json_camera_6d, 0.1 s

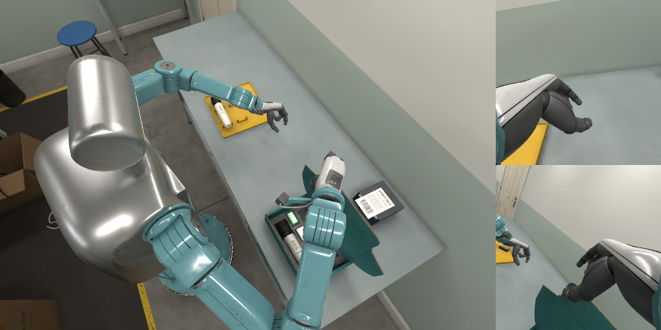R 190 14 652, 5 -1 100, 51 -86 -4, 34, tips 15 13 124, 15 81 125, 6 44 74. L 137 -162 1030, 41 73 54, -72 63 -31, 21, tips 15 -22 124, 15 -72 126, 6 -44 74. Base. Camera 939, -3 -47 -88
{"right": {"position": [0.190, 0.014, 0.652], "rotation": [-0.859, -0.511, 0.035, 0.510, -0.860, -0.036], "gripper": 0.034, "thumb": [0.015, 0.013, 0.124], "index": [0.015, 0.081, 0.125], "middle": [0.006, 0.044, 0.074]}, "left": {"position": [0.137, -0.162, 1.030], "rotation": [0.566, 0.263, -0.781, -0.715, 0.628, -0.307], "gripper": 0.021, "thumb": [0.015, -0.022, 0.124], "index": [0.015, -0.072, 0.126], "middle": [0.006, -0.044, 0.074]}, "base": [0.000, 0.000, 0.000]}

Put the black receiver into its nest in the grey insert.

{"right": {"position": [0.189, 0.013, 0.652], "rotation": [-0.859, -0.510, 0.036, 0.509, -0.860, -0.037], "gripper": 0.035, "thumb": [0.015, 0.012, 0.124], "index": [0.015, 0.081, 0.125], "middle": [0.006, 0.043, 0.074]}, "left": {"position": [0.136, -0.162, 1.030], "rotation": [0.566, 0.262, -0.782, -0.715, 0.628, -0.307], "gripper": 0.021, "thumb": [0.015, -0.022, 0.124], "index": [0.016, -0.071, 0.126], "middle": [0.006, -0.044, 0.073]}, "base": [0.032, 0.025, 0.112]}
